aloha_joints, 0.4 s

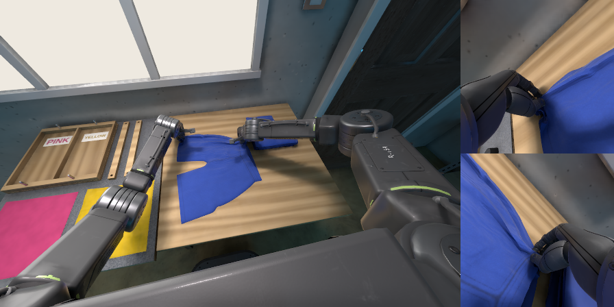R joints 73 36 -105 86 35 -49 78, 597 -163 14, 1 0 -100, 100 0 1, 0, tips 14 39 101, 17 51 106, 2 47 104, -10 43 102, -23 45 92. L joints 44 4 -31 55 8 -59 27, 677 102 15, 1 0 -100, -100 0 -1, 0, tips 16 -40 102, 17 -52 106, 3 -41 103, -10 -41 102, -23 -43 92. Torso joints 725. Base. Head -11 54. Camera 125 -15 606, 57 -12 -81, -20 -98 0
[0.767, 0.072, -0.544, 0.965, 0.141, -1.022, 0.466, 0.00, 0.016, -0.040, 0.102, 0.017, -0.052, 0.106, 0.003, -0.041, 0.103, -0.010, -0.041, 0.102, -0.023, -0.043, 0.092, 1.274, 0.635, -1.826, 1.499, 0.619, -0.851, 1.356, 0.00, 0.014, 0.039, 0.101, 0.017, 0.051, 0.106, 0.002, 0.047, 0.104, -0.010, 0.043, 0.102, -0.023, 0.045, 0.092, 0.725, 0.000, 0.000, 0.000, -0.199, 0.942]

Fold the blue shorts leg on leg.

[0.657, 0.137, -0.534, 1.295, 0.057, -1.142, 0.529, 0.00, 0.019, -0.070, 0.081, 0.016, -0.024, 0.093, 0.004, -0.035, 0.100, -0.010, -0.040, 0.102, -0.023, -0.042, 0.092, 1.257, 0.700, -1.805, 1.632, 0.436, -0.902, 1.474, 0.00, 0.018, 0.068, 0.081, 0.017, 0.027, 0.094, 0.004, 0.038, 0.099, -0.010, 0.044, 0.103, -0.023, 0.045, 0.092, 0.725, 0.000, 0.000, 0.000, -0.199, 0.942]
